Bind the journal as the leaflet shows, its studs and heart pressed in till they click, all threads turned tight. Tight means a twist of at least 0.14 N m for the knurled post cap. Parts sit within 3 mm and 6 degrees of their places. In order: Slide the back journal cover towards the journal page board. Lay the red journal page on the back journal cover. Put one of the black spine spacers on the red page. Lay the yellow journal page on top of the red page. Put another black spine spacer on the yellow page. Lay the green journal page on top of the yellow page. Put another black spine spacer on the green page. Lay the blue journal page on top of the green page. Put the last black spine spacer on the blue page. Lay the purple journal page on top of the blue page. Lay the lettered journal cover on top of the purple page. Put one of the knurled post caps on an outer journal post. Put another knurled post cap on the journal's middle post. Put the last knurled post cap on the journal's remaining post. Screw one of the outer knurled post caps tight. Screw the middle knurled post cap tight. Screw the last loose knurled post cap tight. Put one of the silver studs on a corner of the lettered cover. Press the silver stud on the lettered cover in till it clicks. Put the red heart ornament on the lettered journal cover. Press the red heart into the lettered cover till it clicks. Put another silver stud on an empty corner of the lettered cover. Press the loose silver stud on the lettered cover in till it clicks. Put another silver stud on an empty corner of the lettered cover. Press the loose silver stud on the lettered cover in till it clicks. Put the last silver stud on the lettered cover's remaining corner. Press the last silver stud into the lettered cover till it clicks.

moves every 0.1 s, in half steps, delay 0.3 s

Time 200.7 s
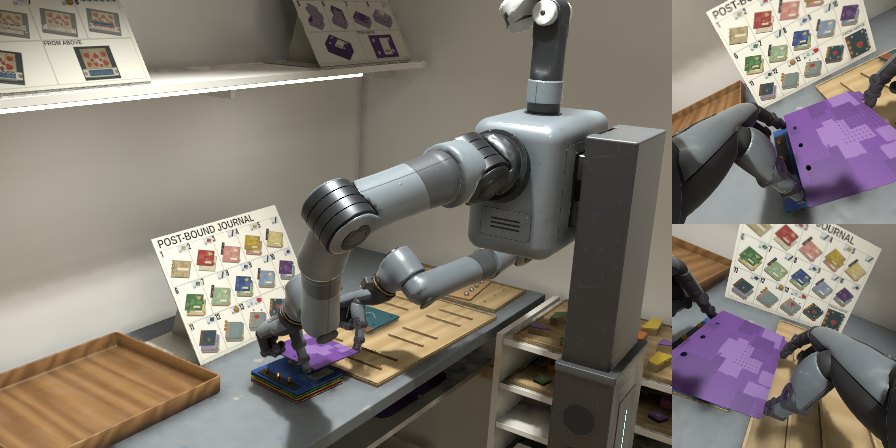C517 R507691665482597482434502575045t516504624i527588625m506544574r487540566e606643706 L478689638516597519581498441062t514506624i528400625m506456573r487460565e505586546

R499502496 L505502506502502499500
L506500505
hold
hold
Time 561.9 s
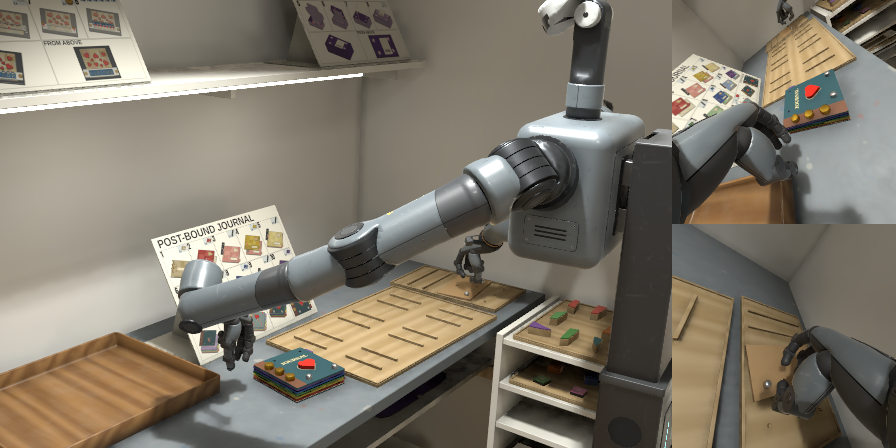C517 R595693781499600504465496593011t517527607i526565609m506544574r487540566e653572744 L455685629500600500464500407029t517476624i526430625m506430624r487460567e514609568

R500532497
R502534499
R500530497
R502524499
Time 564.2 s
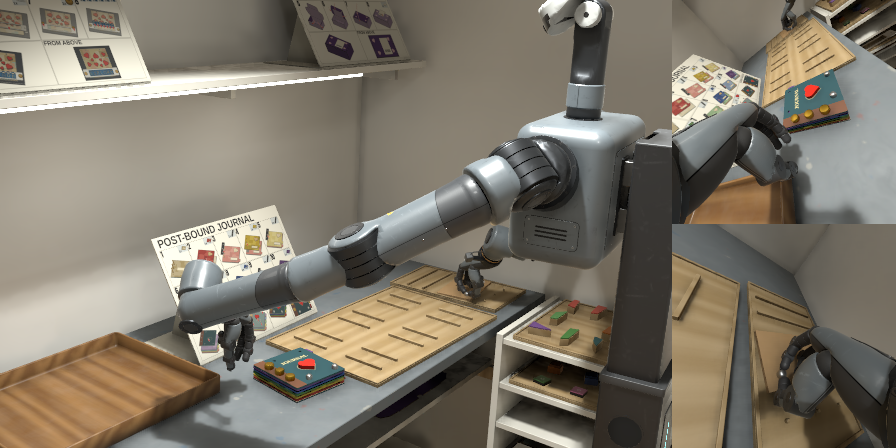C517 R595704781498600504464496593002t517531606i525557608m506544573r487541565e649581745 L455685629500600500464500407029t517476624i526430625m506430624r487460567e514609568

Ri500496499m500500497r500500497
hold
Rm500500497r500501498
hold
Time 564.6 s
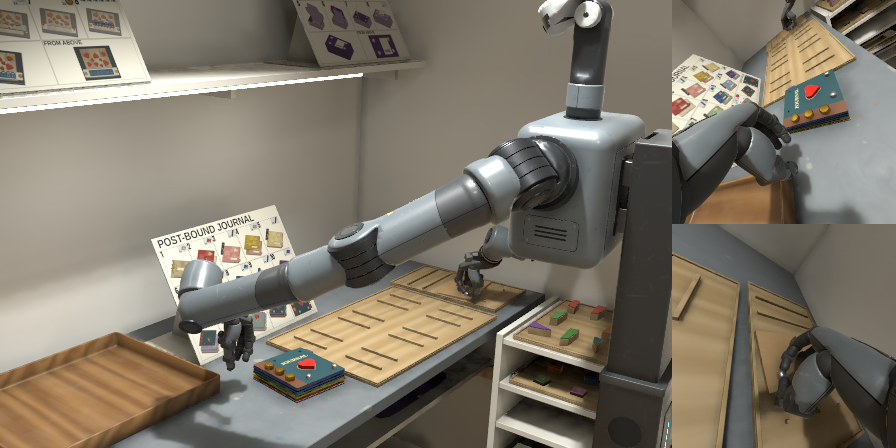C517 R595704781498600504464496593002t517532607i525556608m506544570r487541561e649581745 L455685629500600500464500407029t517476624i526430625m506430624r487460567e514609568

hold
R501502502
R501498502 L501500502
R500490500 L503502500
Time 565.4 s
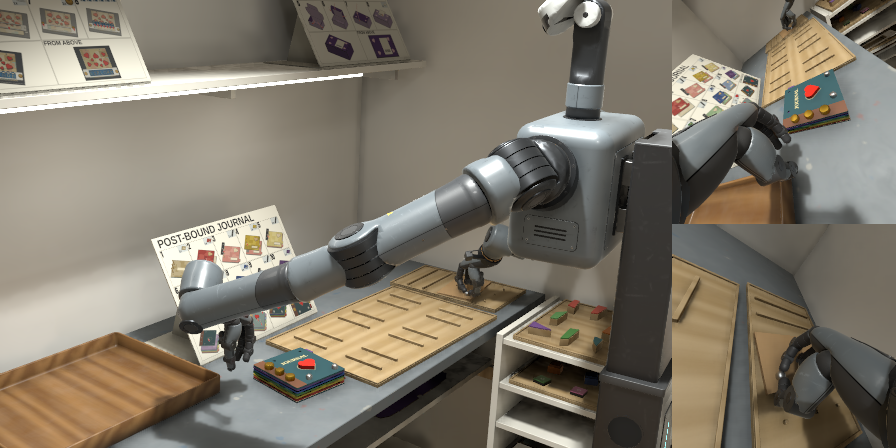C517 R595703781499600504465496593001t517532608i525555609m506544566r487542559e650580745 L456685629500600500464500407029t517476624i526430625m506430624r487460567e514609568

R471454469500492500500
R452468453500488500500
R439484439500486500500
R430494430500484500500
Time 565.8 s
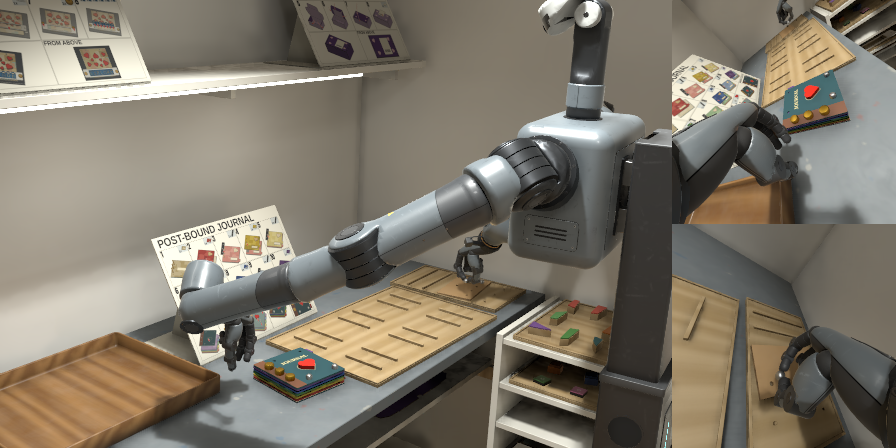C517 R592691777498600504462496592001t517532607i525555609m506544565r487542558e654572743 L456685629500600500464500407029t517476624i526430625m506430624r487460567e514609568

R426498426500482500500e462516509
R424498422498482501500e456516511
R424500422498482501500e449520509
R424500422500482500500e445522507
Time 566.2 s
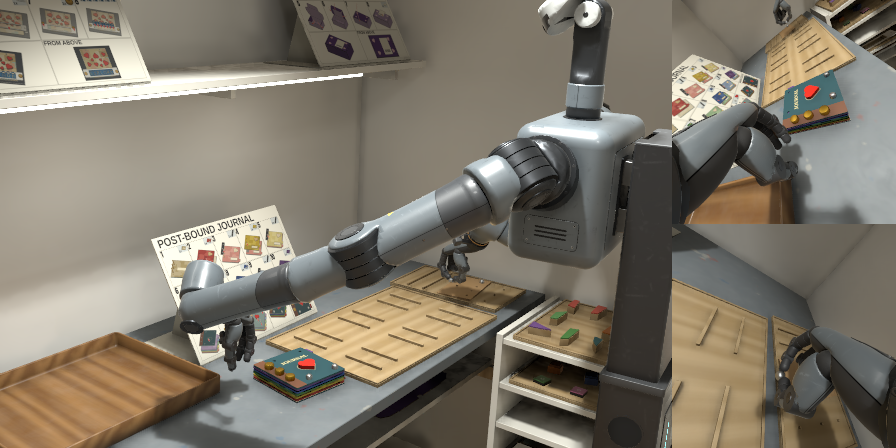C517 R577689763498600504451496587001t517532607i525555609m506544565r487542558e649574745 L456685629500600500464500407029t517476624i526430625m506430624r487460567e514609568

R424500422500482500500e445524504
R424498422501482502500e440526500
R425498424500482500500e436522498
R425498424500482500500e434520495
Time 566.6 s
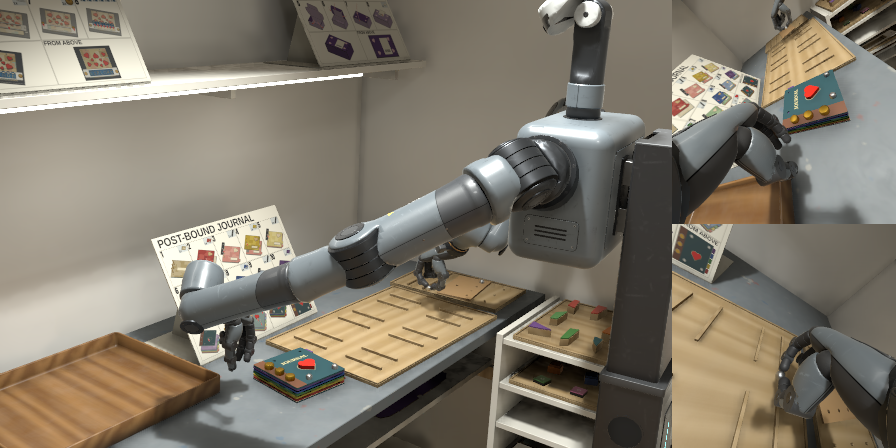C517 R560689746497600503440496580001t517532607i525555609m506544565r487542558e637578746 L456685629500600500464500407029t517476624i526430625m506430624r487460567e514609568

R424500422500482500500e430522490
R425498424501482502500
R424500422500482500500
R425498424500482500500e430520478
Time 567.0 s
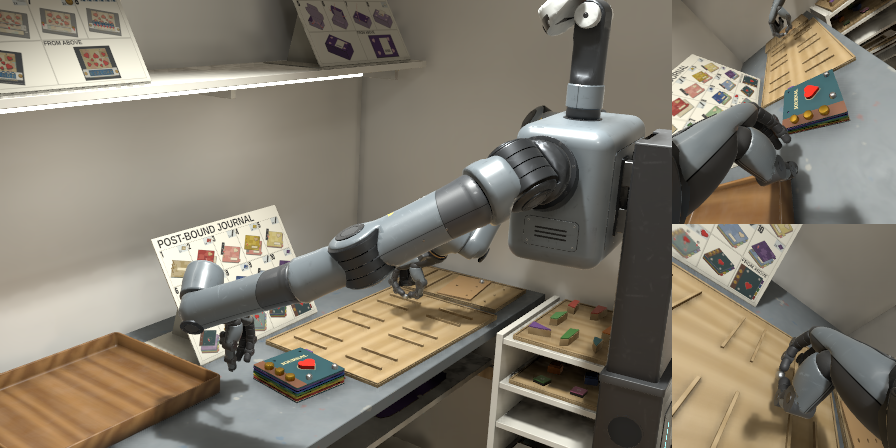C517 R544689729497600503430496571001t517532607i525555609m506544565r487542558e623583745 L456685629500600500464500407029t517476624i526430625m506430624r487460567e514609568

R424498422500482500500e425518471
R424500422500482500500e427518467
R424498422500482503500e432518464
R424498422500482503500e434516460
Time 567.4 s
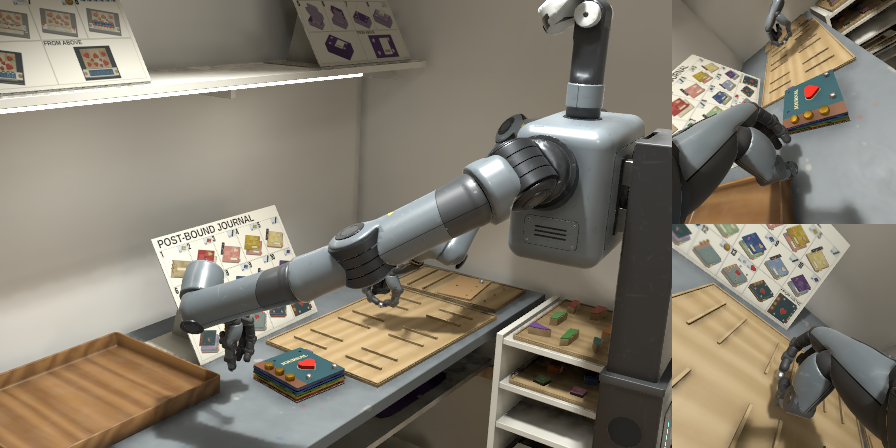C517 R529688715497600503422496562001t517532607i525555609m506544565r487542558e612587742 L456685630500600500464500407029t517476624i526430625m506430624r487460567e514609568

R425498424500482500500e436514456
R425498424500482500500e437514450
R425498424500482500500e438512444
R424498422501482502500e443512441
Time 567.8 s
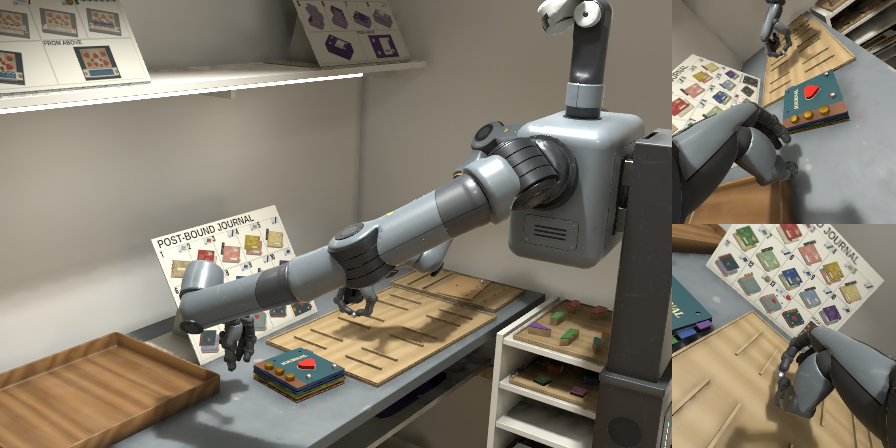C517 R510689695496600502413496550001t517532607i525555609m506544565r487542558e593591731 L456685630500600500464500407029t517476624i526430625m506430624r487460567e514609568

R425498424501482502500e447514437
R425498424498482501500e447514430
R426500426498482501500e454514427
R427502427501482502500e460516420
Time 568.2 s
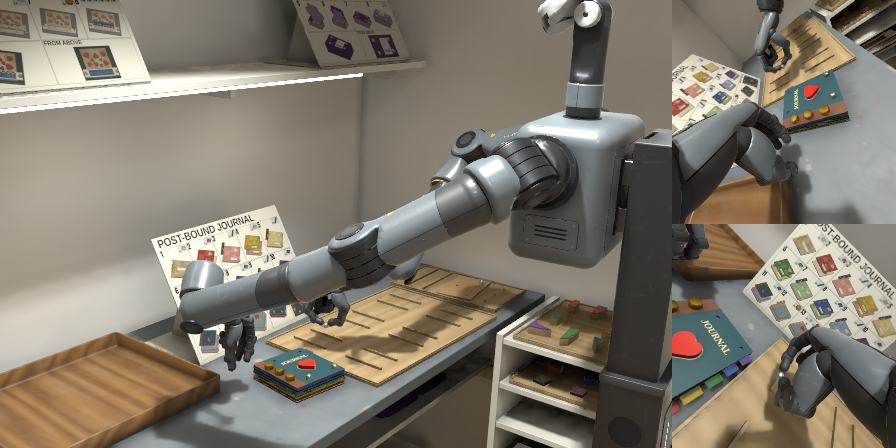C517 R494688679496600502407496537001t517532607i525555609m506544565r487542558e580594718 L456685629500600500464500407029t517476624i526430625m506430624r487460567e514609568

R432502431501484502500e464518417
R444508442500486503500e475520424
R456516458500490503500e486524432
R475522477
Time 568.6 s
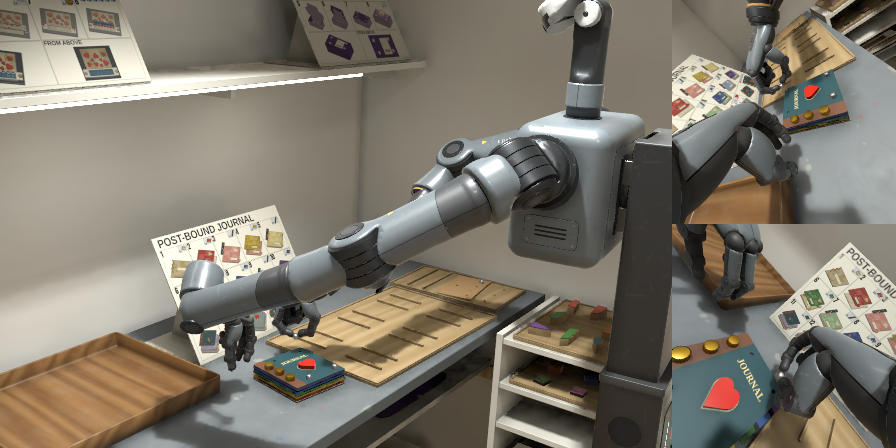C517 R478689663496600501403496525001t517532607i525555609m506544565r487542558e571597700 L456685629500600500464500407029t517476624i526430625m506430624r487460567e514609568

R488522491500498500500
R497518500
R501512502
hold
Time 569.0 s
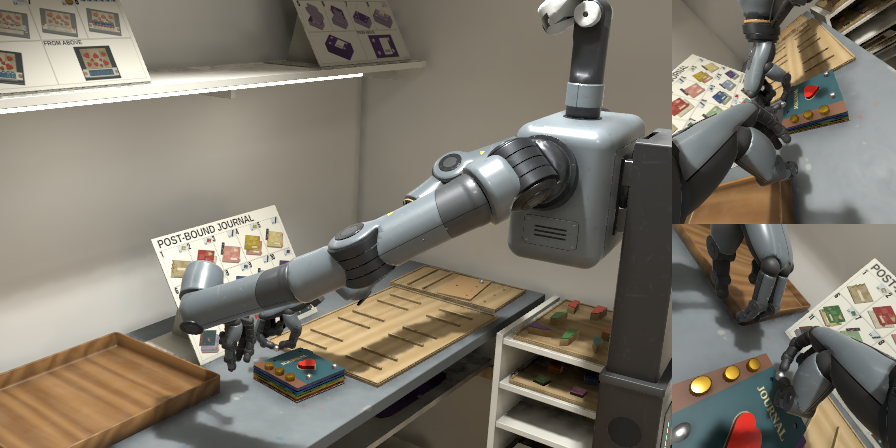C517 R472693656496600501402496520001t517532607i525555609m506544565r487542558e569602688 L456685629500600500464500407029t517476624i526430625m506430624r487460567e514609568

R500502500
hold
hold
hold
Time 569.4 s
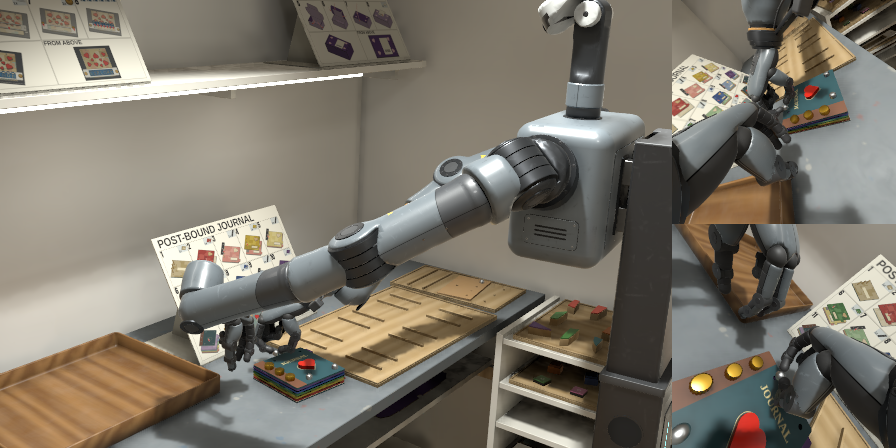C517 R471694656496600501402496520001t517532607i525555609m506544565r487542558e569603687 L456685629500600500464500407029t517476624i526430625m506430624r487460567e514609568

R500502500
R498504501
R497508502e508518494
R497510502e510522493
R498510501e506516491
R500510500e503508490
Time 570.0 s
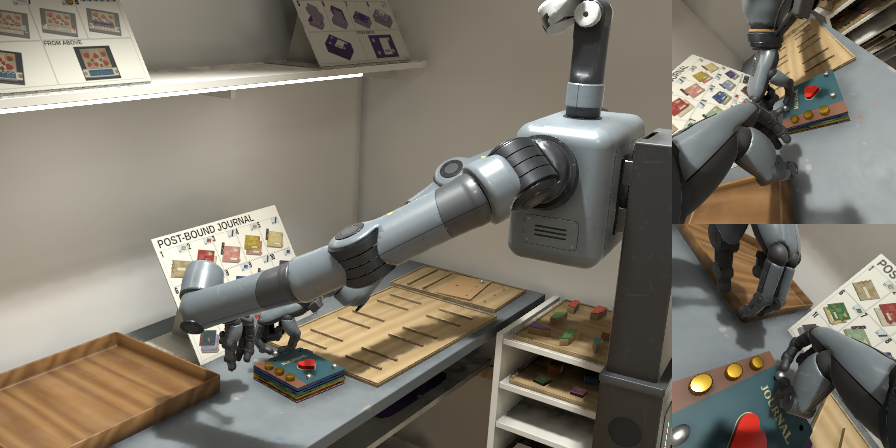C517 R471695656496600501402496520001t517532607i525555609m506544565r487542558e570605686 L456685630500600500464500407029t517476624i526430625m506430624r487460567e514609568

R500508500e503506490
R500508500
R500506500
hold
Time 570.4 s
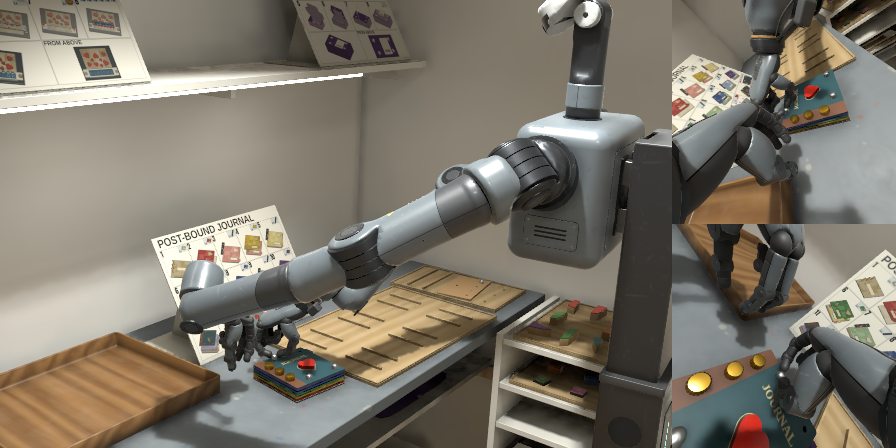C517 R471697657496600501402496520001t517532607i525555609m506544565r487542558e570608684 L456685629500600500464500407029t517476624i526430625m506430624r487460567e514609568

R500504500
hold
hold
Rt501503499i500498500
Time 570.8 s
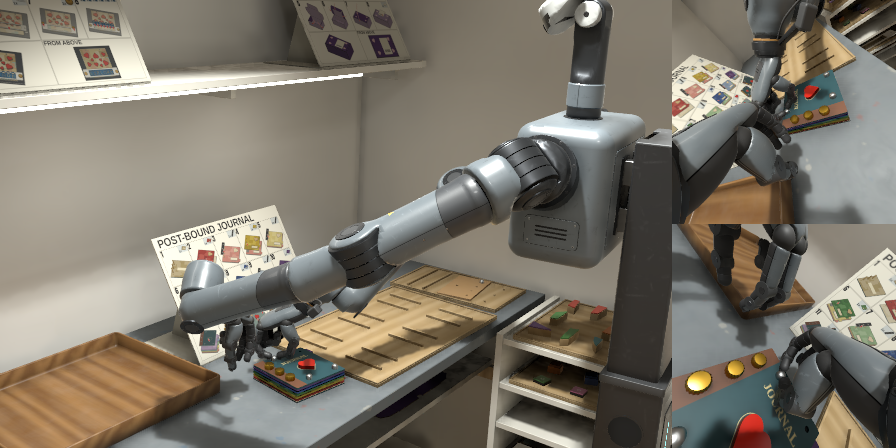C517 R471698656496600501402496520001t517532607i525556609m506544565r487542558e571608683 L456685629500600500464500407029t517476624i526430625m506430624r487460567e514609568

Rt500500501i500499500
Rt500499500i500501500
Rt500498500i500502500
Rt500497500i500503500
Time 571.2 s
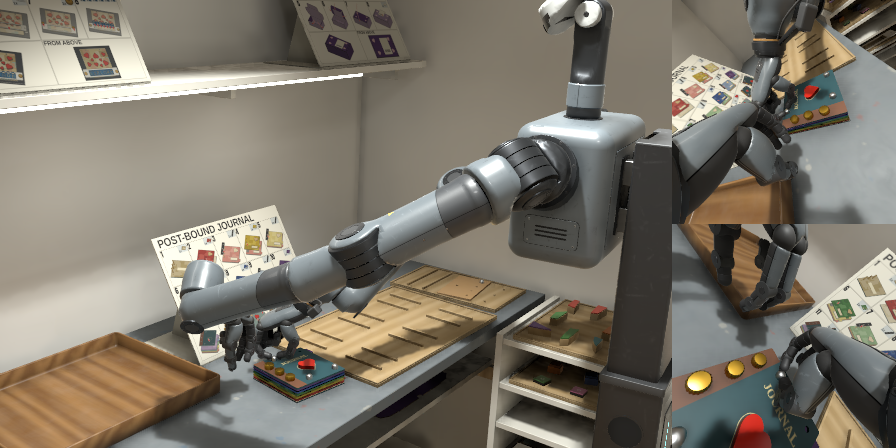C517 R471698656496600501402496520001t517532607i525556609m506544565r487542558e571608683 L456685629500600500464500407029t517476624i526430625m506430624r487460567e514609568

Rt500496500i500503500
Rt500495500i500504500
Rt500498500i500505500m500500504r500499503
Rt500501501m500500506r500499505
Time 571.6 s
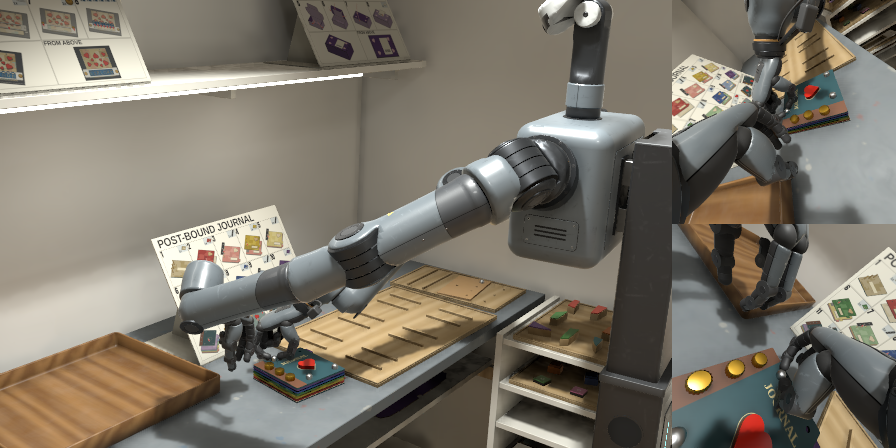C517 R471698656496600500402496520005t516530607i525558609m506544565r487542558e571609683 L456685629500600500464500407029t517476624i526430625m506430624r487460567e514609568

Rt501503501m500499507r500499505
R500498500t501502500m500500506r500499505
R501494502r500499504
R501488502
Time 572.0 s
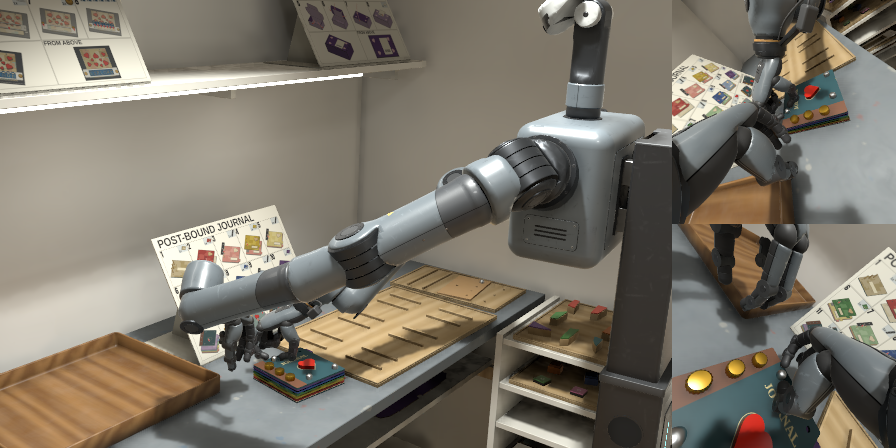C517 R471698656496600501402496520010t516527607i525563609m506544568r487542560e571609683 L456685629500600500464500407029t517476624i526430625m506430624r487460567e514609568

R500484500
R502484499t500504500i500495500m500500501r500500501
R502486496
R502490496i500495500
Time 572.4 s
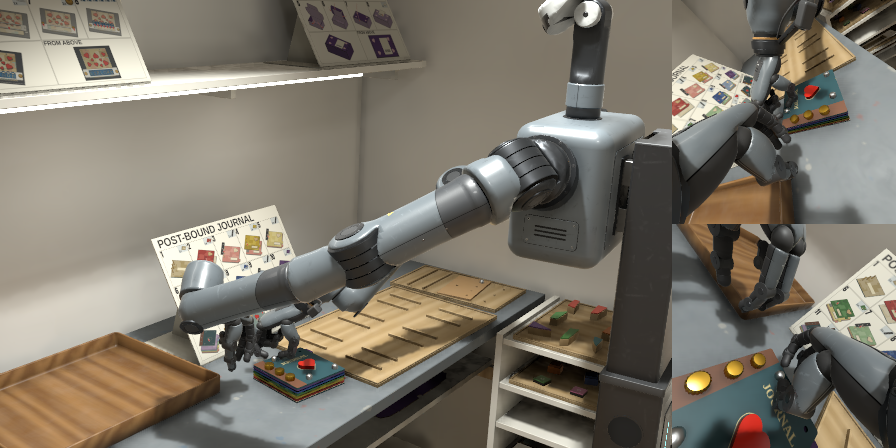C517 R471697657496600501402496520008t517529607i525563609m506544574r487540566e570607685 L456685629500600500464500407029t517476624i526430625m506430624r487460567e514609568

Rt500503500i500495500
R502502499i500495500
R500506500t500502500i500495500
R500508500t500503500i500495500
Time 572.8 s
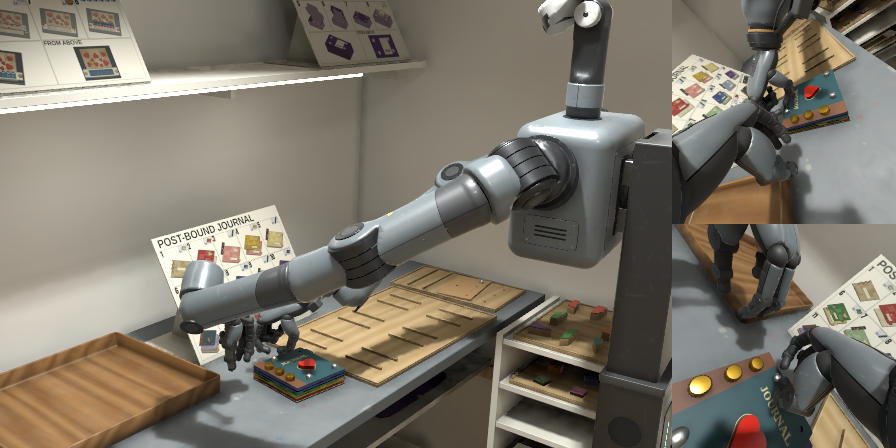C517 R471694656496600501402496520002t517532607i525559609m506544575r487540567e570606687 L456685629500600500464500407029t517476624i526430625m506430624r487460567e514609568

R500510500t500504500
R501514502t500504500
R501516502t500504500
R501520502t500504500i500499500
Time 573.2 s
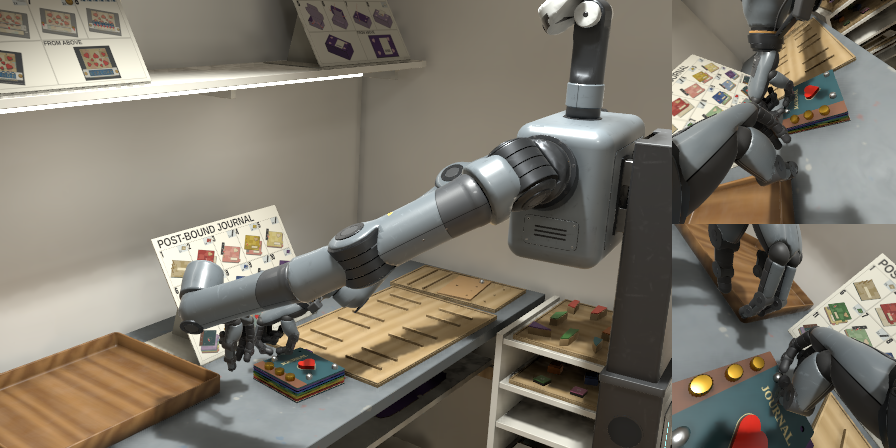C517 R471696656496600501402496520000t517535608i524552609m506544575r487540567e570607686 L456685629500600500464500407029t517476624i526430625m506430624r487460567e514609568

R501526502
R498530501
R498532501
Rt500502501
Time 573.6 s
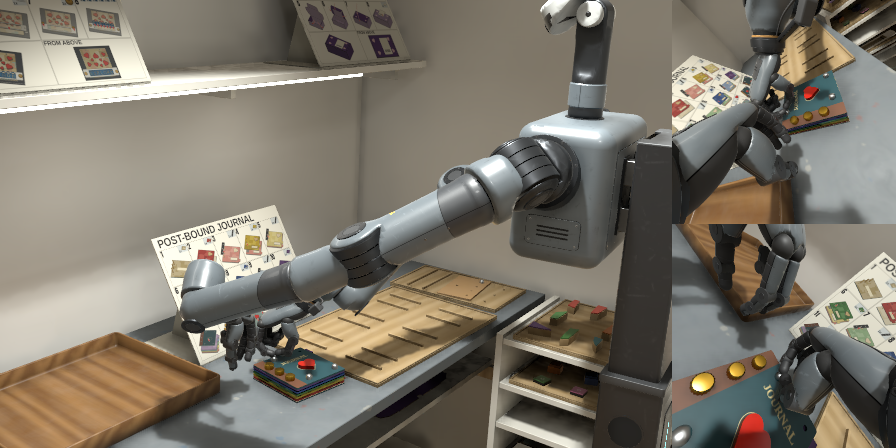C517 R471696656495600500402495520000t517538607i524551608m506544575r487540567e571608684 L457685629500600500464500407029t517476624i526430625m506430624r487460567e514609568

Rt501499501i500500501
R500522503t500498501i500501501
R501508502t501495502i501507502
R501490502t500492503i501514503
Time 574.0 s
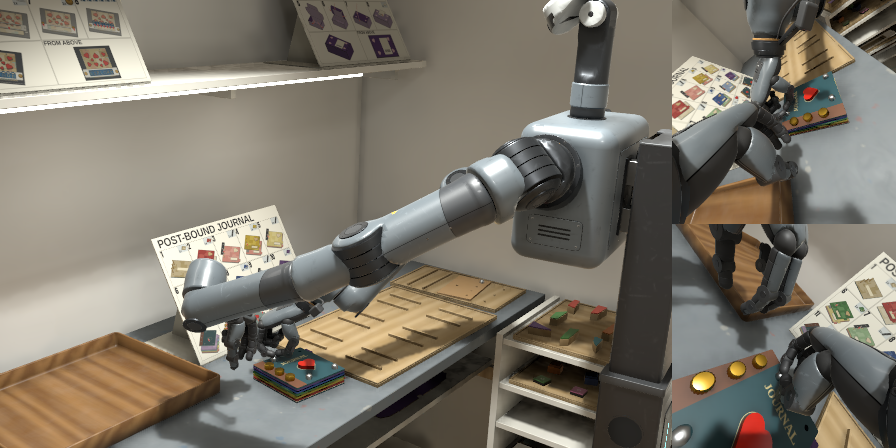C517 R471697656495600500402495520000t517537606i524550607m506544575r487540567e571609683 L457684629500600500464500407029t517476624i526430625m506430624r487460567e514609568

R501472502t500491503i501516503e493474528
R503464500i501511501e492470526
R504472499i500504500e494478519
R502484499
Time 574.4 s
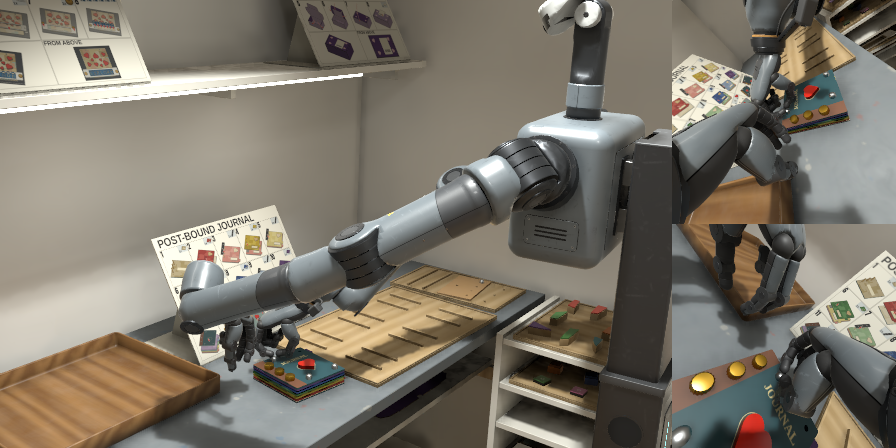C517 R471696656496600500402496520004t517531607i525559609m506544575r487540567e570606687 L456686629500600500464500407029t517476624i526430625m506430624r487460567e514609568

hold
hold
hold
hold
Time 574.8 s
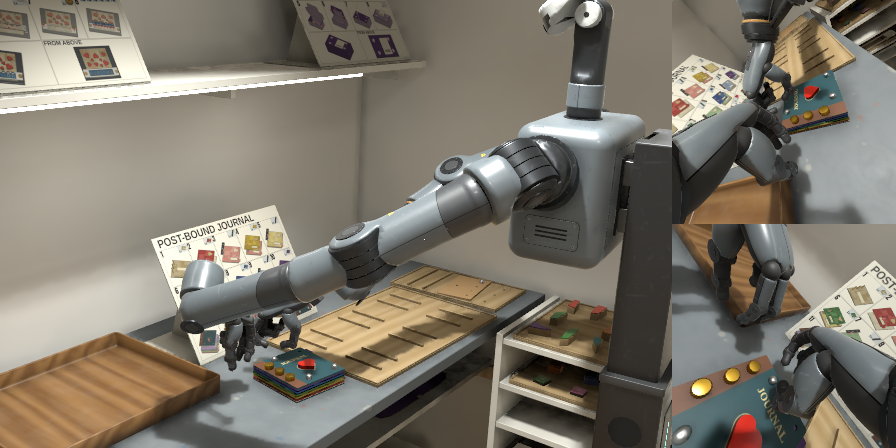C517 R471690656496600500402496520011t517527608i526566609m506544575r487540567e569603690 L456685629500600500464500407029t517476624i526430625m506430624r487460567e514609568

hold
R505496504
R510494510500502500500
R520490523500506500500
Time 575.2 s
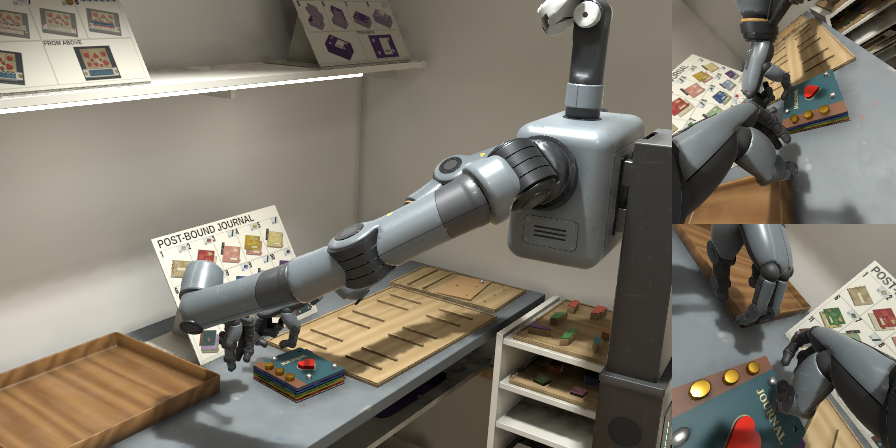C517 R471691656496600501402496520011t517527608i526566609m506544575r487540567e569603690 L456685629500600500464500407029t517476624i526430625m506430624r487460567e514609568

R533490537500508500500
R551492557500512500500e524484575
R565496569500516500500e534484582
R571498577500520500500e542484581
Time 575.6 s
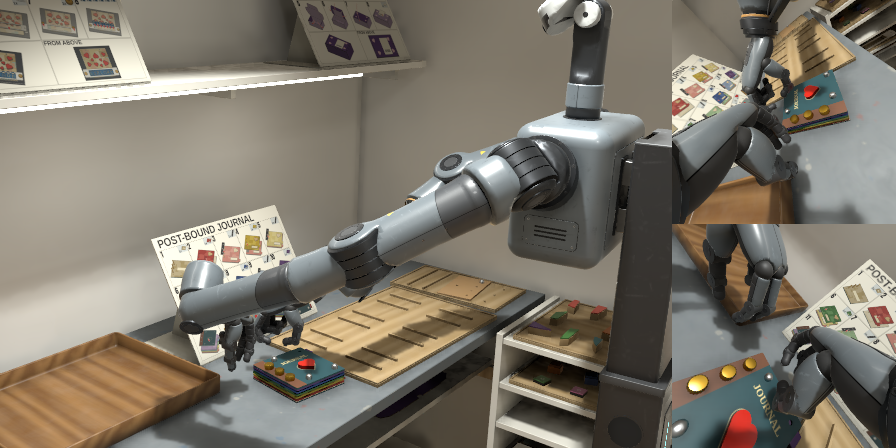C517 R474689659496600501403496523011t517527608i526566609m506544575r487540567e571601698 L456685629500600500464500407029t517476624i526430625m506430624r487460567e514609568

R575500579499520498500e549488578
R575500579499518498500e553490573
R573500580500520500500e555488566
R574502582500520500500e555488559
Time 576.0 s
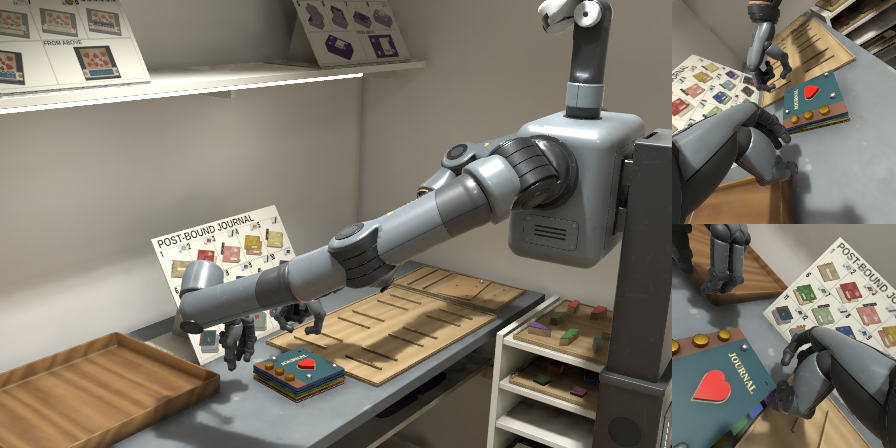C517 R488688674495600502406495535011t517527608i526566609m506544575r487540567e580598716 L456685630500600500464500407029t517476624i526430625m506430624r487460567e514609568

R574502582500520497500
R574502582500520497500
R573502580499518498500e565486546
R575502579500518500500e564482542
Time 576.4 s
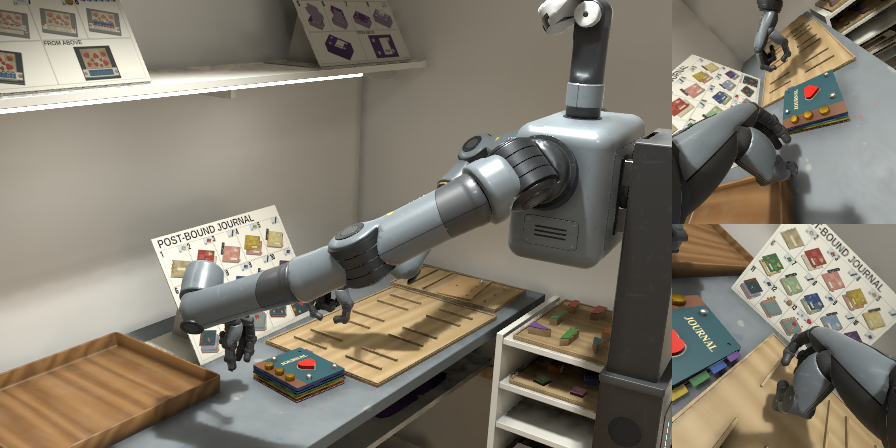C517 R504688692495600502413495548011t517527608i526566609m506544575r487540567e593596729 L456685629500600500464500407029t517476624i526430625m506430624r487460567e514609568

R572502578500520500500e562480536
R573502580500520497500
R573500580500520497500
R573500580500520500500e568480524
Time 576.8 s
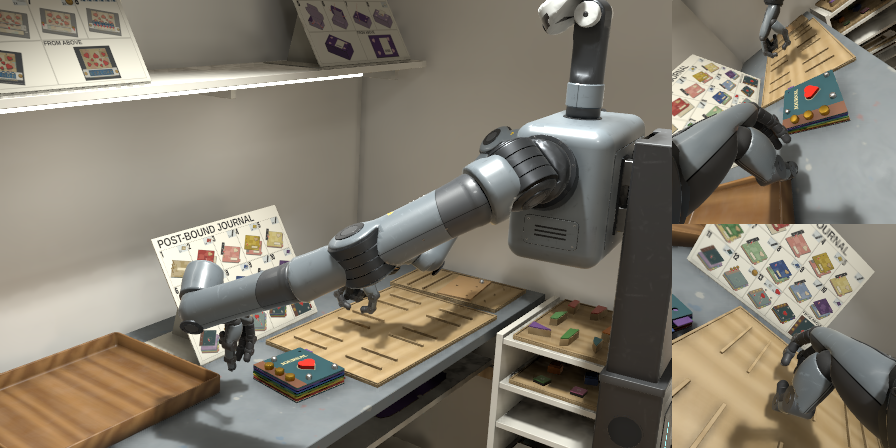C517 R518688707496600502419495559011t517527608i526566609m506544575r487540567e603593737 L456685630500600500464500407029t517476624i526430625m506430624r487460567e514609568

R573502580500518500500e564478519
R573502580500518500500e564478514
R573502580500520500500e561476511
R572500578500520500500e559474508
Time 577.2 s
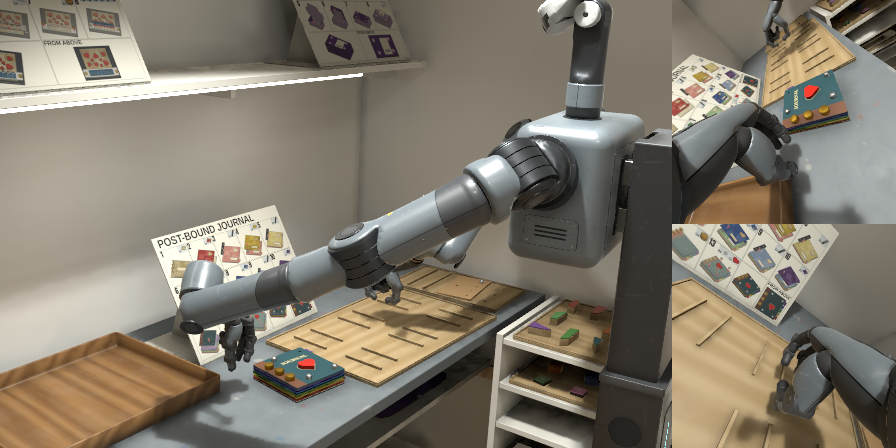C517 R534688725496600503429495570011t517527608i526566609m506544575r487540567e618589743 L456685629500600500464500407029t517476624i526430625m506430624r487460567e514609568

R572500578499520498500e556474505
R572500578499520498500e554474502
R573502580500518500500
R574502582502518499500
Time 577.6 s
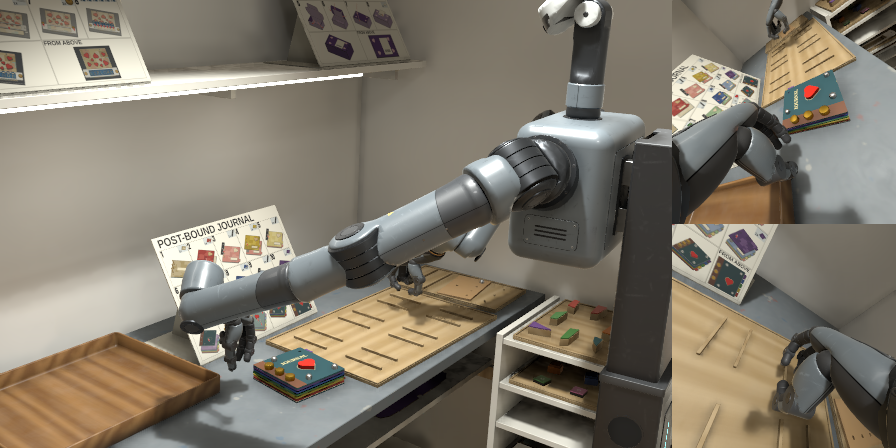C517 R552689744497600503441495581011t517527608i526566609m506544575r487540567e635582746 L456685630500600500464500407029t517476624i526430625m506430624r487460567e514609568

R573500580500520500500
R573500580500520500500
R572500578500520500500e532476496
R570500580500520500500
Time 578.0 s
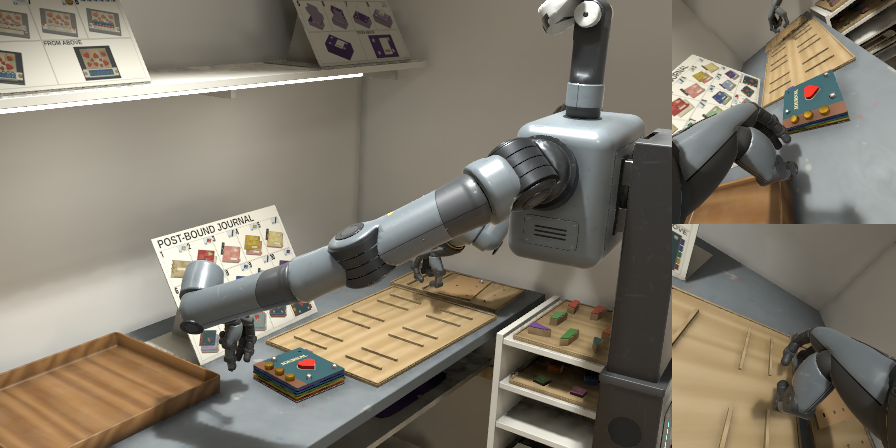C517 R568689762498600504453496588011t517527608i526566609m506544575r487540567e646578745 L456685629500600500464500407029t517476624i526430625m506430624r487460567e514609568

R573500580500520500500
R576502580500518500500
R573500580500518500500
R572500578502520499500
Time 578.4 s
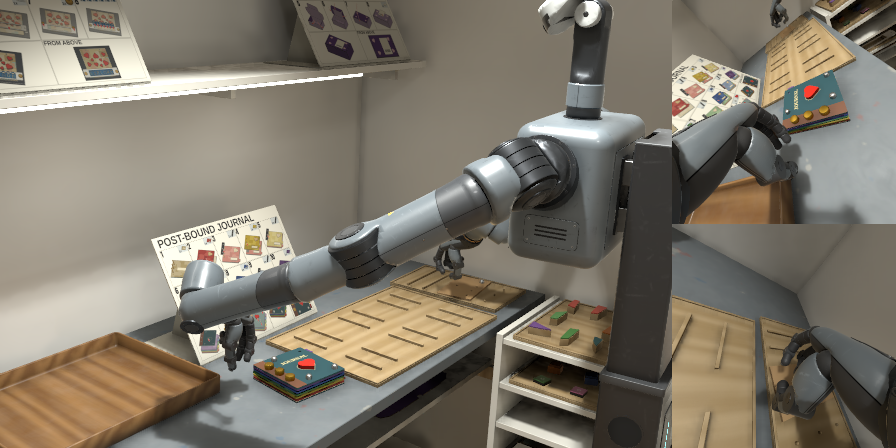C517 R584689779498600504467496594011t517527608i526566609m506544575r487540567e653574744 L456685629500600500464500407029t517476624i526430625m506430624r487460567e514609568

R568502576502520499500
R561508567500516500500e500504500
R548512554500512500500e494506502
R532518536500508500500
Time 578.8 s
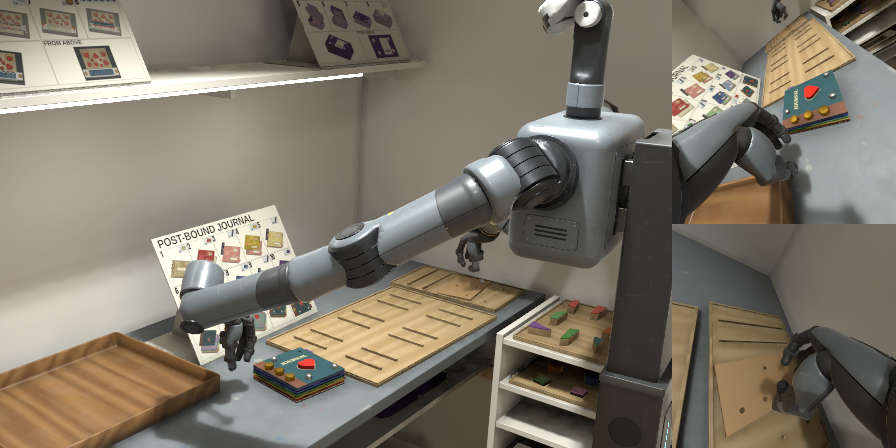C517 R598689794499600504479496598011t517527608i526566609m506544575r487540567e656573743 L456685630500600500464500407029t517476624i526430625m506430624r487460567e514609568

R519520518500506500500
R509514508
R501510502
hold
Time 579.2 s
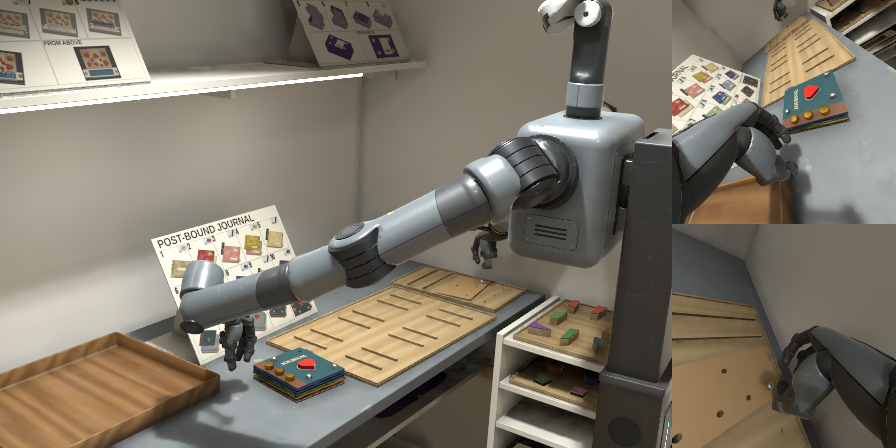C517 R609691806499600504488496599011t517527608i526566609m506544575r487540567e656575743 L456685630500600500464500407029t517476624i526430625m506430624r487460567e514609568

hold
hold
hold
hold
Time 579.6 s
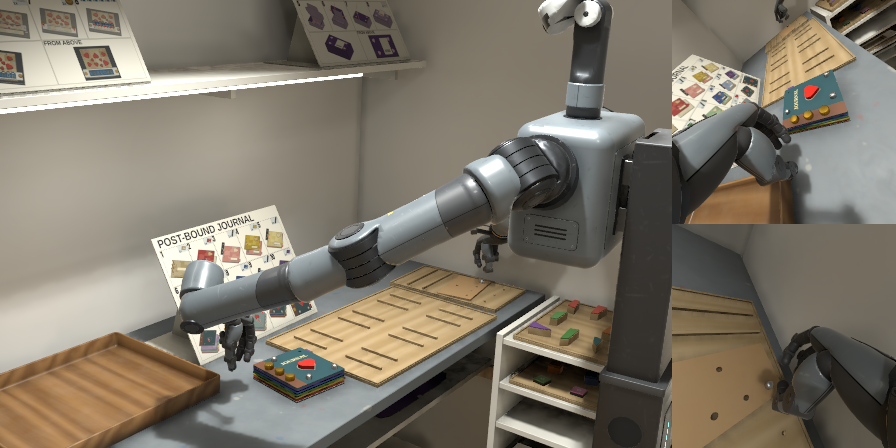C517 R609694807499600504490496599011t517527608i526566609m506544575r487540567e655577743 L456685629500600500464500407029t517476624i526430625m506430624r487460567e514609568

R502508499
R503516498
R503530498
R503538498500500497500
R504536499
R502528499
